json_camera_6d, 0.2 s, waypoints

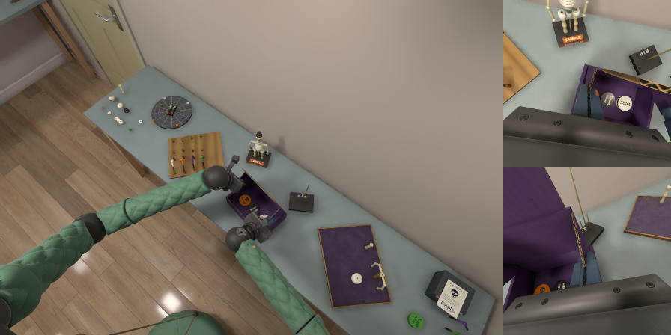R 87 205 1163, 65 -23 72, 62 70 -34, 2. L -50 56 1205, 35 10 93, 71 62 -34, 2. Base. Camera 1266, 0 -45 -89
{"right": {"position": [0.087, 0.205, 1.163], "rotation": [0.429, -0.670, -0.606, 0.624, 0.705, -0.338], "gripper": 0.002}, "left": {"position": [-0.050, 0.056, 1.205], "rotation": [0.614, -0.775, -0.152, 0.705, 0.625, -0.335], "gripper": 0.002}, "base": [0.000, 0.000, 0.000]}

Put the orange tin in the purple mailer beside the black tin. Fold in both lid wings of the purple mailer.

{"right": {"position": [0.082, 0.217, 1.169], "rotation": [0.314, -0.652, -0.690, 0.659, 0.673, -0.335], "gripper": 0.000}, "left": {"position": [-0.061, 0.067, 1.213], "rotation": [0.591, -0.748, -0.303, 0.669, 0.664, -0.334], "gripper": 0.000}, "base": [0.000, 0.000, 0.000]}
